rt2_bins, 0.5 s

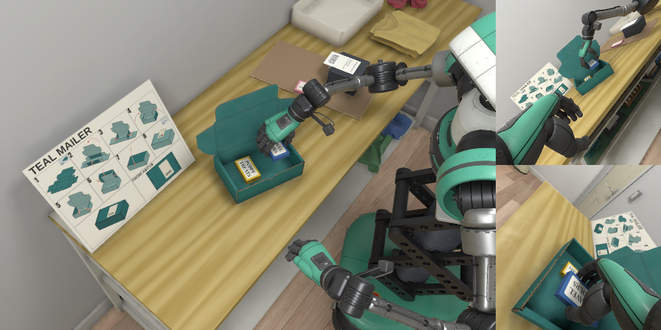R 546 40 102, 12 -12 -99, 69 73 0, 50, tips 15 13 125, 21 79 126, 4 77 126, -12 77 122, -27 74 109. L 374 393 151, 18 -18 -97, -70 67 -26, 37, tips 15 -21 124, 22 -73 125, 4 -73 126, -12 -74 122, -27 -76 109. Base. Camera 400 855 1149, 16 -56 -81, -96 -29 1

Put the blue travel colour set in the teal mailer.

0 132 133 99 128 128 128 161 128 128 128 128 128 128 128 128 128 128 128 128 128 128 128 128 128 128 128 128 128 156 128 128 128 128 128 128 128 128 128 128 128 128 128 128 128 128 128 128
